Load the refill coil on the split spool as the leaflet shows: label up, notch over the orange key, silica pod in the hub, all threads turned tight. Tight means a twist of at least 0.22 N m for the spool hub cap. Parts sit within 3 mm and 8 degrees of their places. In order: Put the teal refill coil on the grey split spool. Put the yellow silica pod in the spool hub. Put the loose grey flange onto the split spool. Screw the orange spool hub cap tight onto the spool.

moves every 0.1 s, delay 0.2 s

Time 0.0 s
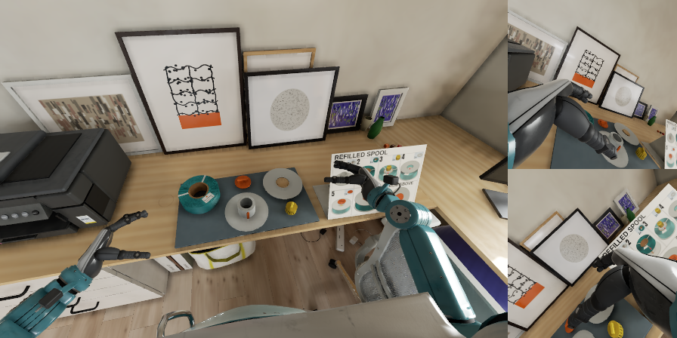C547 R565610350418525552557522579096t515488623i521606624m504606625e590607234 L425621302587528540537517409096t515512623i521394624m504394625e386582197

hold
B502503495
B506512483
B512524467
B517536452
B522544441
B525548435
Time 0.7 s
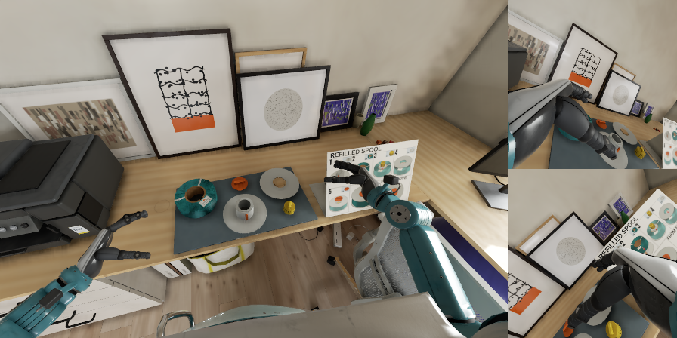C547 R565610350418525552557522579096t515488623i521606624m504606625e589607234 L425621302587528541537517409096t515512623i521394624m504394625e385582197

B526548433
B525547434
B522542441
B518535452
B512525465
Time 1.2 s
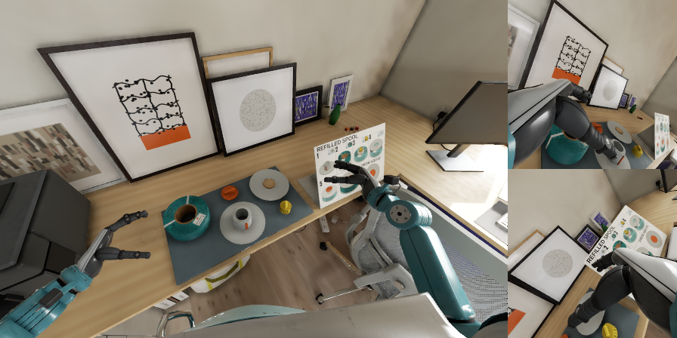C548 R566610350419525552557522579096t515488623i521606624m504606625e591607233 L425621302587528540537517409096t515512623i521394624m504394625e386582197

B506513481
hold
hold
hold
hold
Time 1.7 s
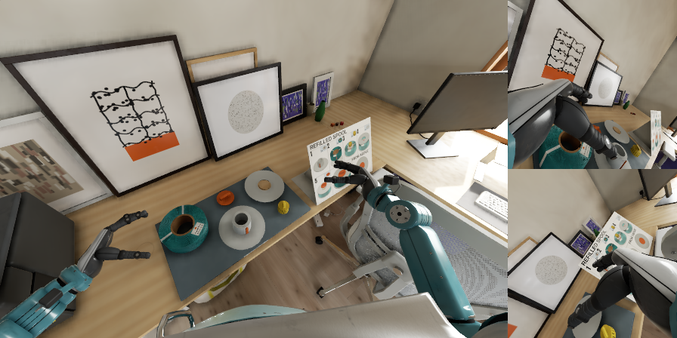C547 R565610350418525552557522579096t515488623i521606624m504606625e590607234 L425621302587528540537517409096t515512623i521394624m504394625e385582197

hold
hold
hold
R492499502499499502500t500502501i500498501m500497500 L497498505499498499500t500498501i500502501m500503500
R482498504498497503500t500508501i500492501m500492500 L492495511497495497500t500492501i500508501m500508500
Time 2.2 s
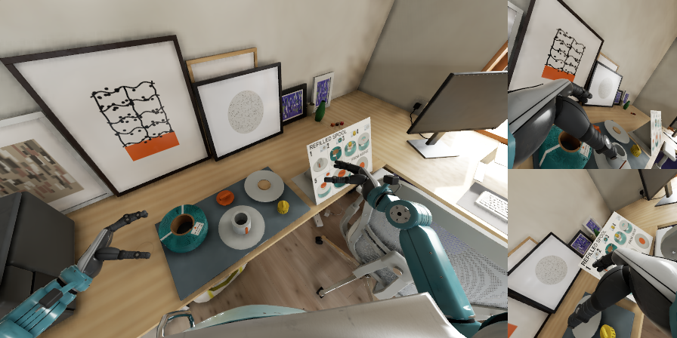C547 R565610350418525552557522579096t515488623i521606624m504606625e590607234 L425621302587528540537517409096t515512623i521394624m504394625e386582197

R466497507497494506500t500511501i500489501m500488500 L486490519495490494500t500489501i500511501m500512500
R454497510495492509500t500512500i500487500m500488500 L481486526493486492500t500488500i500513500m500512500
R446496512494491510500t500508500i500493500m500494500 L479484530491484491500t500488500i500511500m500512500
R443494512494491510500t500512501i500494501m500496500 L479484530490483490500t500488500i500511500m500512500
R442493509494491509500t500503500i500498500 L480485527490483489500t500494500i500503500m500502500
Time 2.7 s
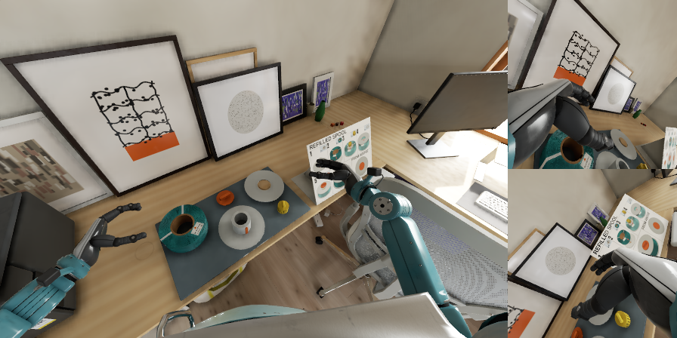C547 R546609353411518541545534583075t515502624i521591625m504593625e583610242 L417616313581523554555502416073t515497624i521410625m504409625e384582200

R441491506493490508500t500506500i500497500m500498500e483501526 L481485523490484488500t501481499i500512500m500506500
R441490503493489507500t501520498i500487499m500493499e489498528 L483486519489485488500t500497500i500503500
R442489502493489505500t499500500i500501500m500499500e493496529 L486487516488486488500t500487499i500509499m500507499
R443489499493490504500t500494500i500503500m500498500e491495529 L489488513488487487500t499506500i500497500m500501500
R443488497493490503500e493493530 L491489510487488487500i500497500
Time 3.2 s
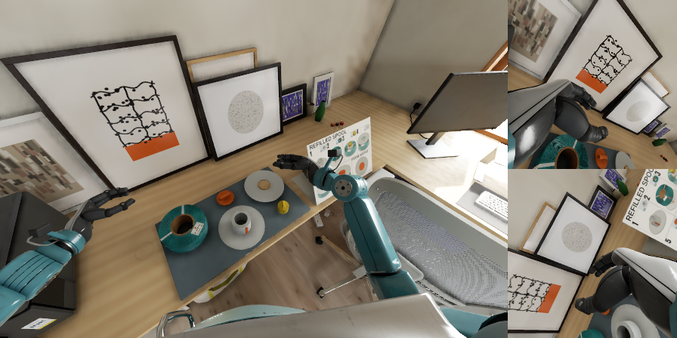C547 R515604356403509523524549584051t516518624i521581626m504587625e574610257 L408608325568520570573473437049t516483624i521421625m504419625e381581206

R442488493494489501500e492491532 L493491506486488487500
R443488491494489499500e489489532 L496492503486489488500
R443488488494489497500t500499500e489486534 L499492500485490488500e489486512
R443489486494490496500e491482538 L502492497484491488500
R444491483494490493500e490478540 L504494492483492488500
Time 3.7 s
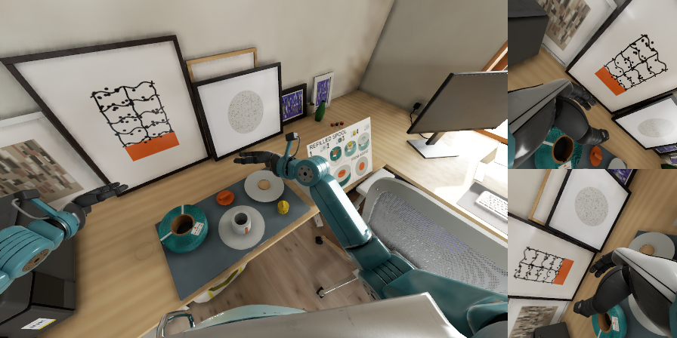C547 R484598351400510503508559580066t515506625i521588626m504588625e569605273 L404603328557524578574443463055t515488624i521418625m504418625e377576212

R446493480495491489500e486473542 L506494488482493489500e495493508
R448496478497492485500e479469542 L509493483481495491500e496494508
R451501479499494481500e467471534 L511493479480496492500e493488509
R460505484502498478500e460476523 L511493476480496493500e490481509
R471507490505501477500e461479514 L510493475481497494500
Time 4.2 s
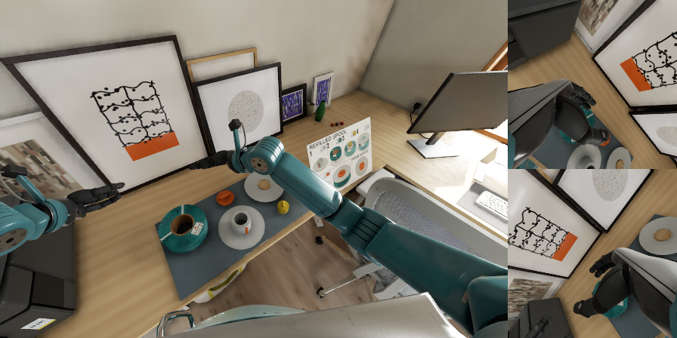C547 R456596340406531487510563577066t515506625i521588626m504588625e559592293 L408600321554539575564423495055t515488624i521418625m504418625e373570217

R483506495505502482500e471484509 L508494479485498497500
R491504498504502488500 L505496486491499498500
L503498493495500499500
hold
R500500500500500500500
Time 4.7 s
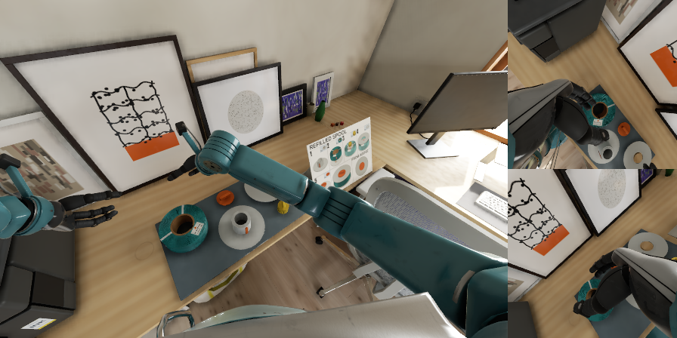C547 R448599338417556492528552580066t515506625i521588626m504587625e545585298 L411598311554552567559420515055t515488624i521418625m504418625e370563219

hold
hold
R500502500 L500502501
R500506500e500506500 L500506501e502512500
R500512500e500513501 L500512500e504522500
R500518500e500520502 L500518500e504528500
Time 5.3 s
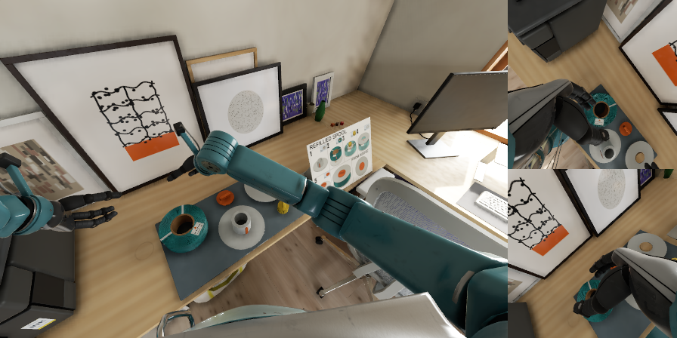C547 R448600338417556492528552580066t515506625i521588626m504587625e545585298 L411599312554552566559420515055t515488624i521418625m504418625e370564219

R500523500e500523502 L500523501e504531500
R500528501e501526500 L500528501e505534499
R500527501e500525500 L500527500e505532499
R500523500e500523501 L500523500e503528499
R500519500e500522503 L500520500e502525500
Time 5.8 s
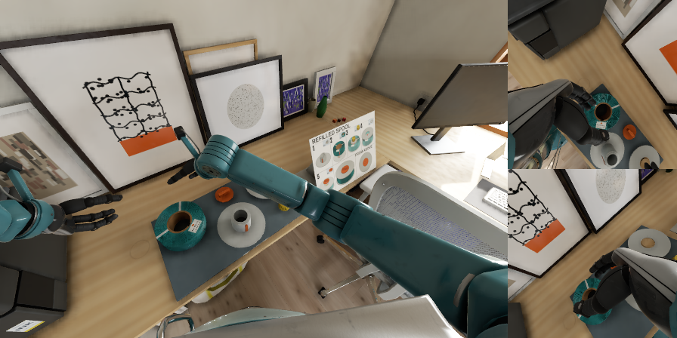C547 R448602336417556492528553580066t515506625i521588626m504587625e546586296 L412600310554552566559420515055t515488624i521418625m504418625e373570217

R500520500e500522503 L500520500e502525501
R500521500e500523502 L500521500e502526500
R500521500e500523502 L500520500e502526501
R500521500e499523503 L500520500e502527501
R500522500e500524503 L500523500e503528501
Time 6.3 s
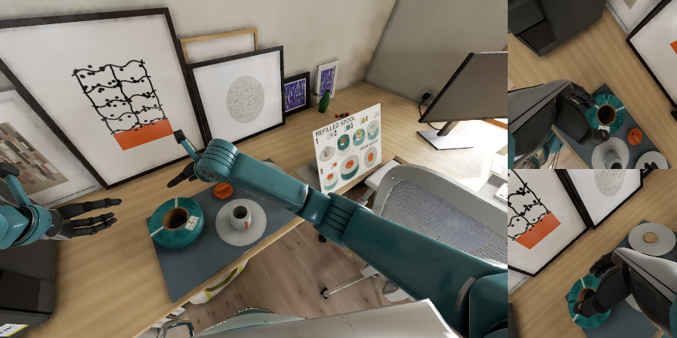C547 R449602334417556492528552580066t515506625i521588626m504587625e546586295 L412600308554552566559420515055t515488624i521418625m504418625e374571215

R500522500e500524503 L500523500e503528501
R500522500e499524503 L501522500e504529501
R500521500e499524503 L500521500e504529501
R500521500e499524503 L500521500e504529501
R500520500e499523504 L500520500e504529501
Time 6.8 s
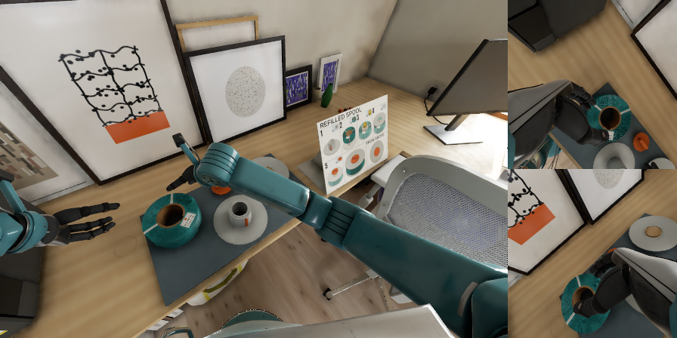C547 R449602330417556493528552580066t515506625i521588626m504587625e547588293 L412600304554552566559420515055t515488624i521418625m504418625e376576212

R500518499e499522505 L500518500e505529502
R500514499e498521506 L500514500e504528503
R500508500e498514504 L500508500e504522503
Re499505502 Le504512502
hold
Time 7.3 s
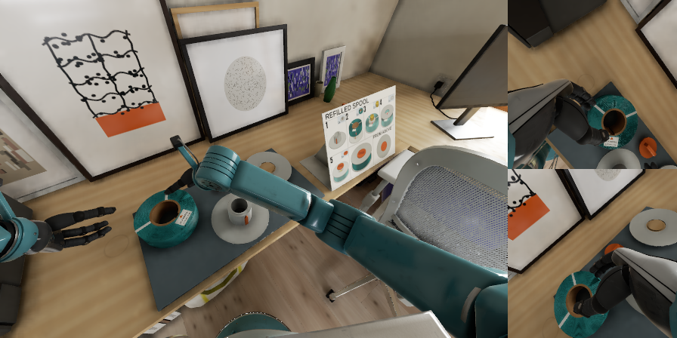C548 R450599326417556492528552580066t515506625i521588626m504587625e547589292 L413598300554552566558420515055t515488624i521418625m504418625e379579210

hold
hold
R500501500
R500501500
R500506502 L501506502
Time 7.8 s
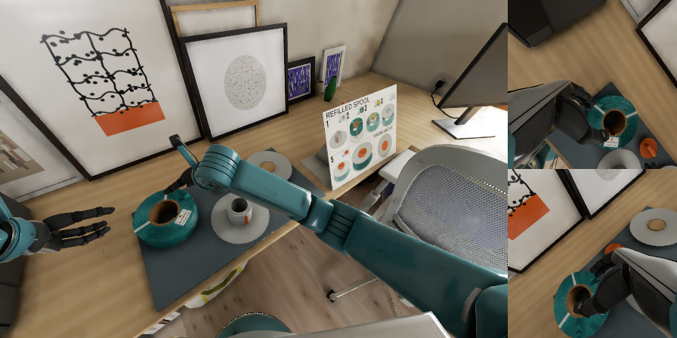C548 R450599327417556492528552580066t515506625i521588626m504587625e547588292 L413598300554552566559420515055t515488624i521418625m504418625e380580210

R500514505 L500514505
R500526509 L500525509
R500535511 L500535511
R501533509500501500500 L500532509
R501523505 L500522505
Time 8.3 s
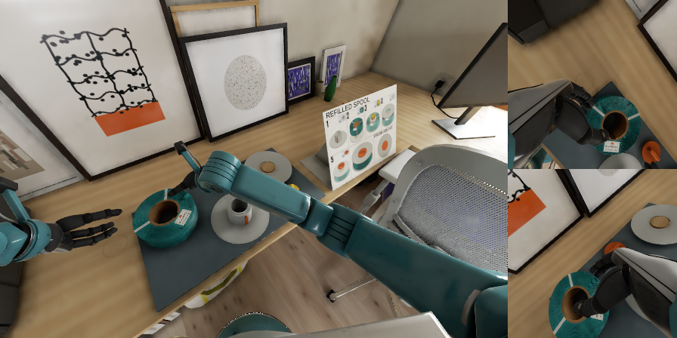C547 R450609330417556492528553580066t515506625i521588626m504587625e548591290 L413608304554552566559420515055t515488624i521418625m504418625e382584210

R500512502 L500512501
L500505500
L499501500500500500500
hold
L500500500
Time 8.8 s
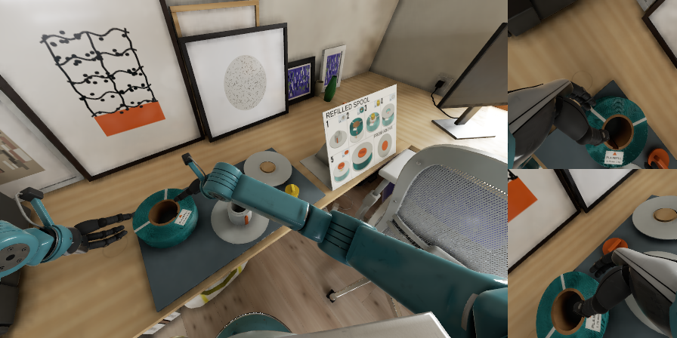C547 R450615331417556493529553580066t515506625i521588626m504587625e548593288 L413614305554552566558420515055t515488624i521418625m504418625e384586209

R500502500e502499502 L500502500
R500509500e503500500 L501508500
R500518500 L501515501
R500524499 L502520501
R498524497 L502521502
R495517495 L504518503
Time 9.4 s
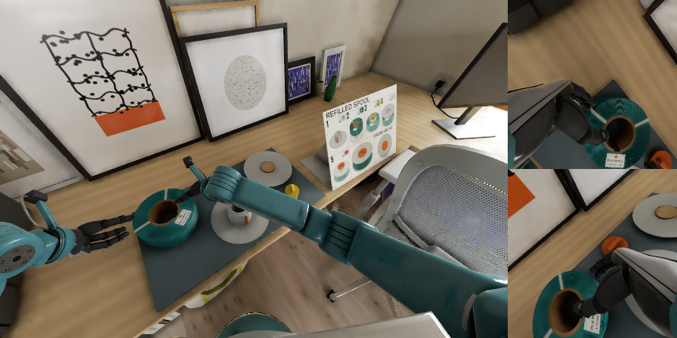C547 R449620331417556493529553580066t515506625i521588626m504587625e549594287 L413618306554552566559420515055t515488624i521418625m504418625e386588208

R492508493 L505512504
R489503491e493498501 L508506506
R489501491e494496504 L508502507
R488500490i500498500e494496503 L509500507
R487501490i500496500e494497502 L509501508m500503501
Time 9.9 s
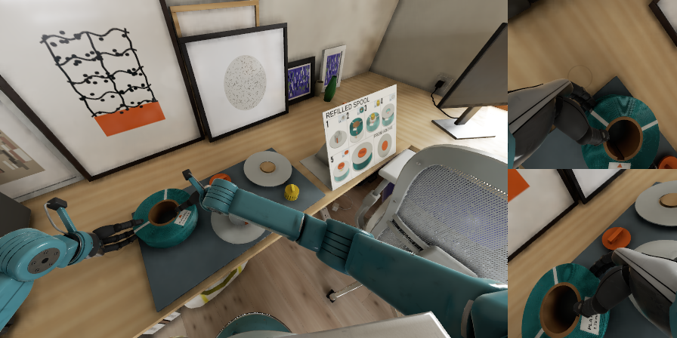C547 R447626329418557494530552580069t515506625i521591625m504590625e546594286 L415625307553553566559421516056t515488624i521418625m504416625e388591210

Ri499493500m500493501 Li500501500
Ri499490501m500490501 Li500502500m500507501
Ri499488501m500488501
Ri499487501m500487501 Li500503500m501509502
Ri499486501m500486501 Lm501510502
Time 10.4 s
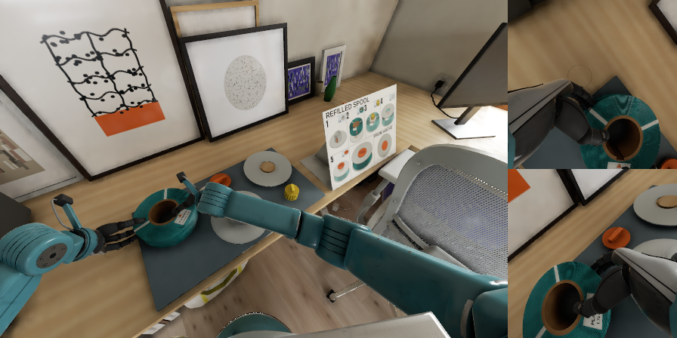C547 R446626328419558497532550580073t515506624i522594624m504594625e546593287 L416625308552555566561422517059t515489624i521417625m503413624e389592212

R490497492i499485501m500485501 L507497506m501511502
R490492492i498484501m500484500 L507492506m501511501
R492481491498498503500i498484501m500483500 L508481506503503497500i499503500m501513500
R494468491499499504500i499483501m501482499 L508470506504504497500i499504500m501516499e492492509
R498458490499501504500i500483500m502482498 L508459508504506497500i499507500m501520498
R500455489499503503500i500483500m502482498 L510456508503508497500i500508500m501522497
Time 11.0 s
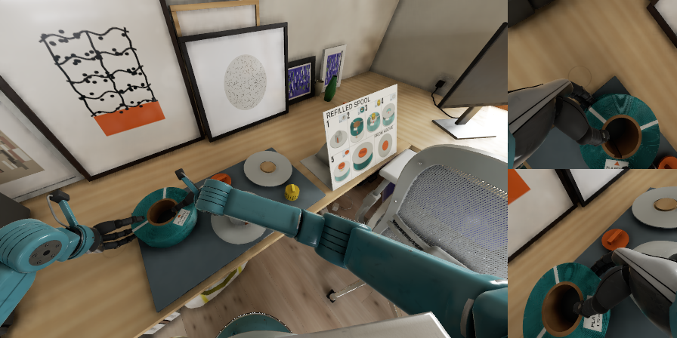C548 R447620328419558498534550579070t515506624i520591625m503592626e546592288 L416618308553555564561422517063t515489624i521414625m504408627e387589214

R499461490499503503500e496492506 L510462508503508497500i500509500m502523496
R497471491499502503500i500485500m502483498e496493505 L509472507503507497500i500509500m502525496
R495483492m502484497 L508484506i500509500m501525495
Ri501486499m502484497 L508492505i500509500m501526495
Lm501526494
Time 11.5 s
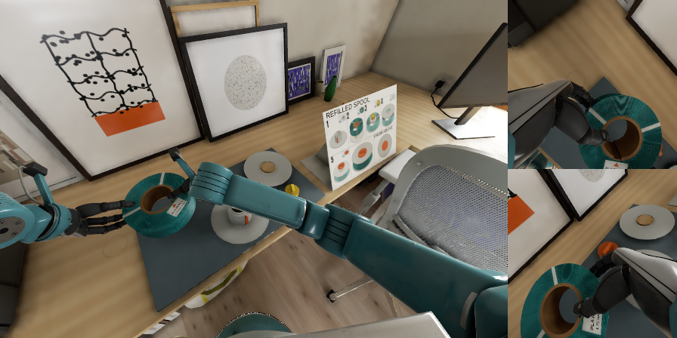C548 R451605327419558505541550576067t515506625i521587626m504588626e546590291 L417604310558555559562422511059t515489624i521417625m504412626e382584221

R490496492
Lm501525494
Ri500488500
Li499505499
Ri499488500 Lm501523495
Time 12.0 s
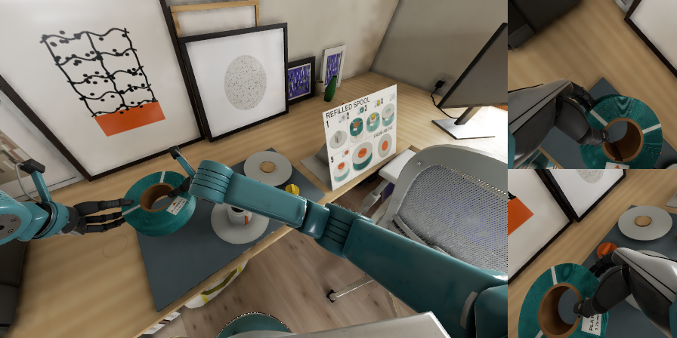C548 R451605327419559505541550576066t515506625i522587625m504588625e546590291 L417603310558555559562422511055t515489624i522420626m504417624e382584221

R491495491499497504500 L510498504503502496500i499503499
R496495491499498504500 L513497505503503496500i499502500m501521496
R503496491498500503500 L518497507502505496500
R513496492497503502500m501484498 L526497511500508496500i499501500m501521497
R523495492496506502500 L534496514499511496500i499500500
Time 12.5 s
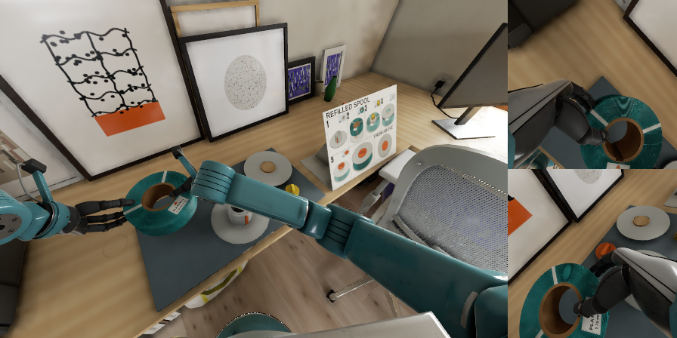C548 R454605327419559507543551574067t515506625i521588625m504588625e548590290 L419603310561555558562422510053t515488624i521421625m504419624e382585222

R531495491496509502500e521509496 L542496517499514496500
R536496490497511503500e524509494 L547496518500516496500i500499500m500520496
R538496489498512503500e525510491 L550496518500517496500
R539496489498513503500e524510488 L552497518501517496500m500520496
R539497488499513503500m501484498e524510487 L554498517501517496500i501499500
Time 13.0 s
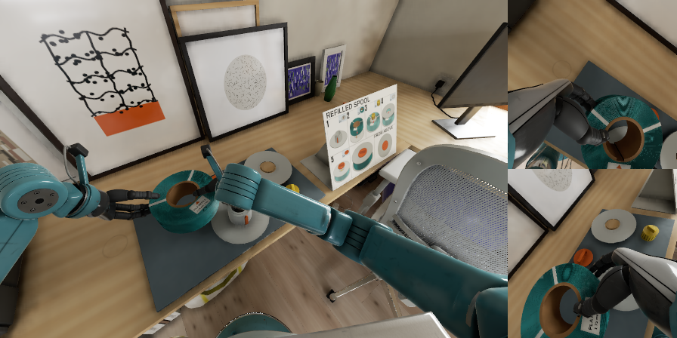C548 R474604326423560521559554561067t515506625i521588625m504588625e559595287 L436603317572556539561421500054t515488624i520420625m504419626e387588240

R539498489500513503500e524509487 L555498517502517496500
R537498490500513503500e523508486 L555498516502517496500
R534499491500511503500e521508485 L553498514502516497500i500499500m501520495
R527500493501508503500e516510482 L547499511501513497500
R520501496501506503500e511510481 L540501507501510496500
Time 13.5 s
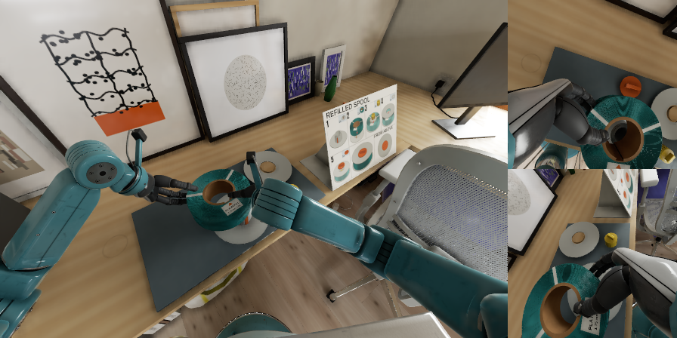C548 R498604322432560541573554542067t515506625i521587625m504588625e572599280 L459603324580557518559421484055t515488624i521419625m504418626e400590258

R509501498e507506486 L529501503
R501500498 L519500500
R495498499501498503500 L513499499
Rm500484498
hold
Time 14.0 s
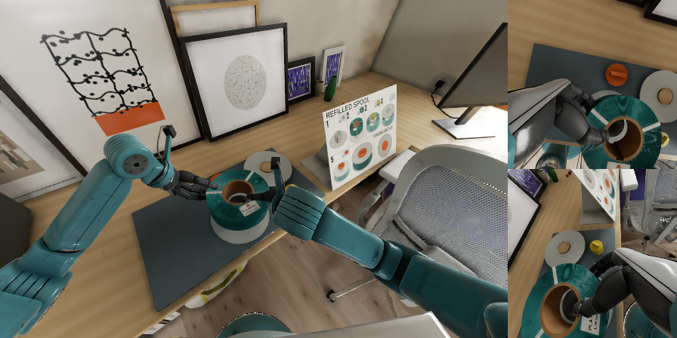C548 R507606322435560546576554536066t515506625i521587625m504588625e577602275 L468605326582556512558421479056t515488624i521418625m504418626e405590263

Lm500521494
Ri500488500
hold
Rm502484499
Ri500488500
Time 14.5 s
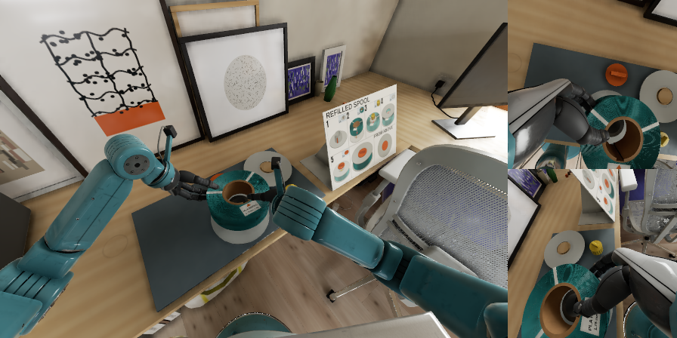C548 R507606322435560546576554536066t515506625i521587625m503588625e577602275 L468605326582556512558421479055t515488624i521418625m503419624e405590263

R491499498502497503500 L510499498502502496500m502519496
R491501498504497503500e500505492 L509500497504502497500
R491504497506497504500m501483498e500508486 L509503496505501497500m502518497
R491507497506498504500e501508484 L509506496505501497500
R491509497e501507485 L510510496m500518497
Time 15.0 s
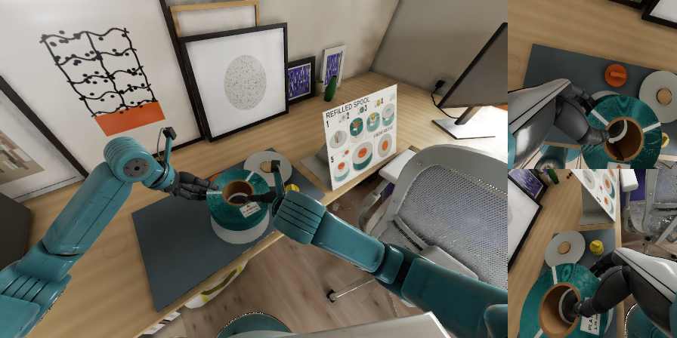C548 R507607322435559548576553538066t515506625i521587626m504588626e577602273 L468605326582556513558422476055t515488624i521418625m505420624e405590262

R491510499i500489500e499506486 L510510498502502496500m500518497
R491510499502497503500i500489499e499506487 L510511498
R491510499i499489499m501484497e498506487 L510511498
R491511499e497507485 L510512498
R491512499e495508481 L511514498
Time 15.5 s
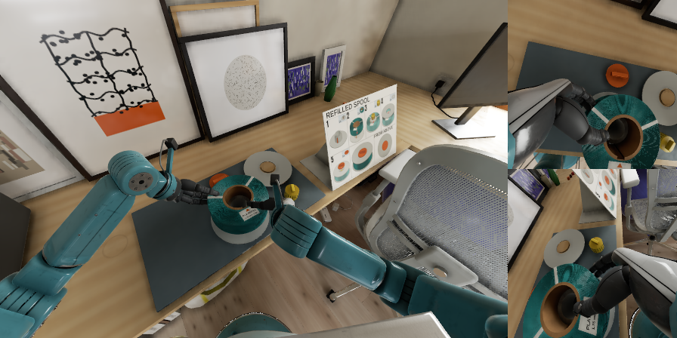C548 R507614321435557550576552540066t515506625i521587625m504588626e578606264 L468612326581556515558423473056t515488624i521417625m504418625e404593257

R491514499e496506483 L511515498i500501500
R491514499i500491500 L511515498
R490513499 L511514499i500502500
R490511499 L511512499
R490507499i499491500m502485498 L511508498
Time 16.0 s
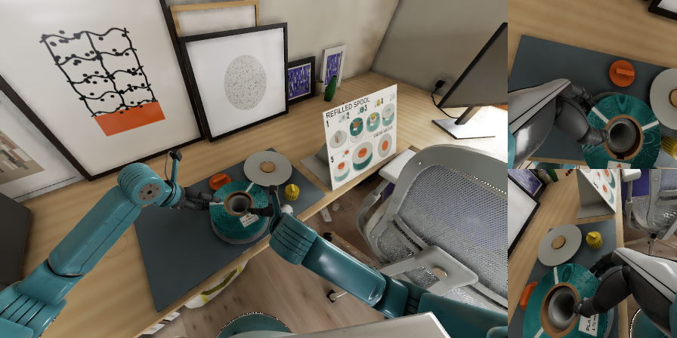C548 R506623321435557550576552540066t515506625i521587625m504587625e578609257 L468621326581556515558423473056t515488624i521417625m504418626e404596253

R491504499 L511505498
R490501499i499491500 L511504498
Lm499516497
Rm501486499 Li500499500m499514498
Ri499492500 Lm499513499
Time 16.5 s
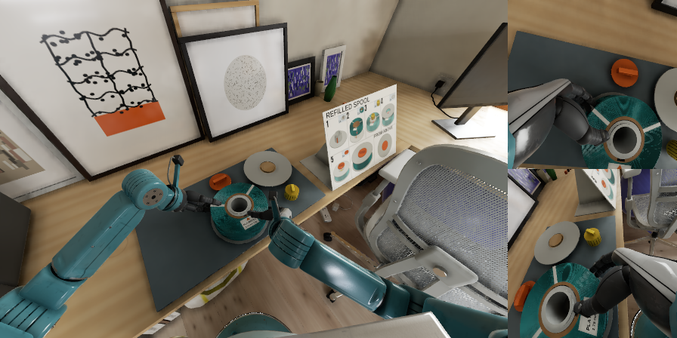C547 R507626321435557551576551540066t515506625i521587625m505587625e579609256 L468624326581556516558423473053t515488624i521419625m505423623e405596252

Rm500486499 Lm500511500
R491499500t500503500i500495500m500493500 Lt500496500i500504500m500505501
R494499500t500508500i500498500m500498500 L509500498t500491500i500509500m500500502
R498499500t500511500i500499500m500499500 L505500499t500488500i500512500m500498502
R505498500t500511500m500500501 L497501500t500497500i500502500m500500501
R511493500t500510500 L491501501501502498500t501498499i500503499m500501500
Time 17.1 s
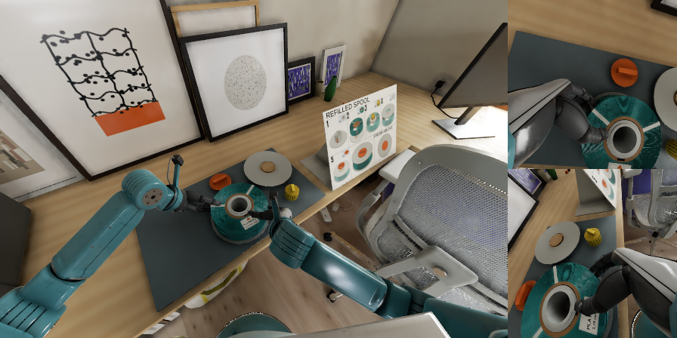C547 R507625321434556550575552541061t515512625i522589625m504588625e580609255 L468623326582555515557423472045t515481624i521422626m504421625e404596252

R513480500500498501500t500510499i500499500e512494506 L487499501503504502500t501496499i500505499m500505499
R511471502500496499500t500503499i500495500m500496499e510492514 L487497500505507505500m500505500
R510473506500488495500t501514496i499485499m500490498e515488520 L491496500507510507500t500495500i500504500m500504500
R510481510501479492500t500501500i500494500m500495499e525482523 L493495499509511509500t499499501i500502501m500502501
R511490513501471489500i500494500m500493500e534475525 L494495499509511510500t499499501i500503501m500504501
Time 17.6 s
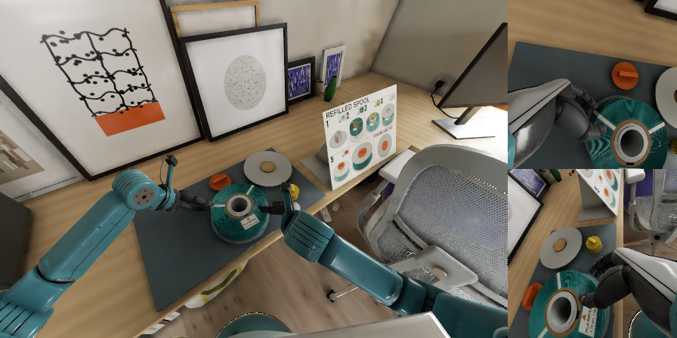C547 R512616322430557544572551547042t516525623i521581625m504584625e586606260 L463623326581558511558428462033t516475623i521429625m504426625e400594251

R512496515501466486500t499496502i500496501m500490501e537469525 L494495499509512510500
R511499516502463485500i500493500m500489501e534465524 L494496499509512509500t500496499i500504499m500502499
R511499516502462486500i500496500m500494500e528466523 L494495498509512509500t502481495i499514496m500506498
R510500516503463487500i500495500m500496500e522468521 L495495498509512509500t500501500i499500500m500502500
R510500516505463488500t501514496i500491498m500496498 L494496499509512510500i500496501
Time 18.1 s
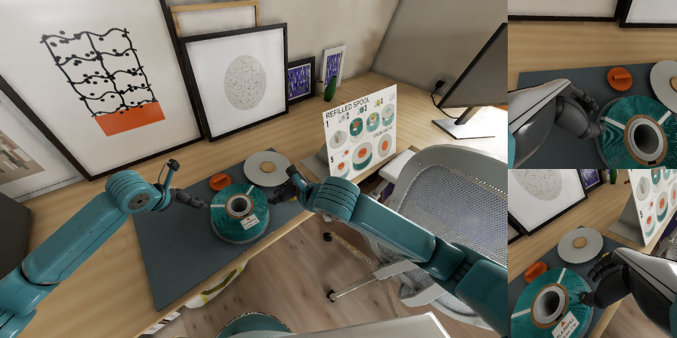C547 R517614328432573503541535584031t515525624i521572625m505571625e603590273 L459621325571570505558446438022t515469623i521435624m504431625e395591250

R510500515509463489500t501500500i500498500m500498500 L494496499510512510500
R509500514511463491500t501507498i500496499m500498499 L494496498510512509500
R509500514512463492500t499493502i500503501m500500501 L495495497509512509500
R509500514513463492500t499495501 L495496498509511509500
R509501513513463492500 L494495498509511510500
